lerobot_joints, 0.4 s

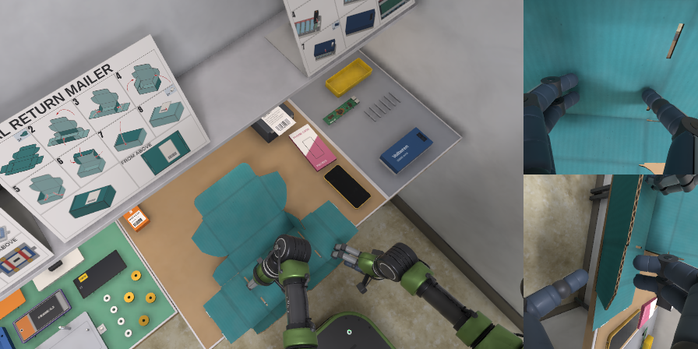R joints -1 -30 106 5 -66 -26, 359 -165 837, 69 33 -64, 58 27 77, 46, tips 0 -32 130, 12 31 130, -12 31 130. L joints -36 10 71 -35 -98 -51, 462 34 822, 14 -2 -99, 0 100 -2, 73, tips 0 46 145, 12 -45 147, -12 -44 147. Torso joints 757. Base. Camera 267 145 2052, 34 -23 -91, -62 -78 -4
{"right_j1.pos": -0.8, "right_j2.pos": -30.2, "right_j3.pos": 105.6, "right_j4.pos": 4.7, "right_j5.pos": -66.2, "right_j6.pos": -26.0, "right_grip.pos": 37, "right_thumb_x.pos": 0.0, "right_thumb_y.pos": -32.3, "right_thumb_z.pos": 129.9, "right_index_x.pos": 11.5, "right_index_y.pos": 30.7, "right_index_z.pos": 130.3, "right_middle_x.pos": -11.5, "right_middle_y.pos": 31.0, "right_middle_z.pos": 130.3, "left_j1.pos": -35.7, "left_j2.pos": 9.8, "left_j3.pos": 71.0, "left_j4.pos": -35.3, "left_j5.pos": -98.5, "left_j6.pos": -51.1, "left_grip.pos": 58, "left_thumb_x.pos": 0.0, "left_thumb_y.pos": 45.9, "left_thumb_z.pos": 145.4, "left_index_x.pos": 11.5, "left_index_y.pos": -45.0, "left_index_z.pos": 146.6, "left_middle_x.pos": -11.5, "left_middle_y.pos": -44.4, "left_middle_z.pos": 146.8, "t1.pos": 757.5, "forward.pos": 0.0, "left.pos": 0.0, "turn_left.pos": 0.0}

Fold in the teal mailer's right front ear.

{"right_j1.pos": 0.7, "right_j2.pos": -29.0, "right_j3.pos": 105.6, "right_j4.pos": 5.1, "right_j5.pos": -67.7, "right_j6.pos": -29.2, "right_grip.pos": 37, "right_thumb_x.pos": 0.0, "right_thumb_y.pos": -31.7, "right_thumb_z.pos": 129.9, "right_index_x.pos": 11.5, "right_index_y.pos": 30.9, "right_index_z.pos": 130.3, "right_middle_x.pos": -11.5, "right_middle_y.pos": 30.9, "right_middle_z.pos": 130.3, "left_j1.pos": -36.1, "left_j2.pos": 10.4, "left_j3.pos": 68.0, "left_j4.pos": -35.8, "left_j5.pos": -97.5, "left_j6.pos": -49.4, "left_grip.pos": 61, "left_thumb_x.pos": 0.0, "left_thumb_y.pos": 46.3, "left_thumb_z.pos": 145.9, "left_index_x.pos": 11.5, "left_index_y.pos": -49.8, "left_index_z.pos": 148.4, "left_middle_x.pos": -11.5, "left_middle_y.pos": -44.7, "left_middle_z.pos": 146.8, "t1.pos": 756.5, "forward.pos": 0.0, "left.pos": 0.0, "turn_left.pos": 0.0}
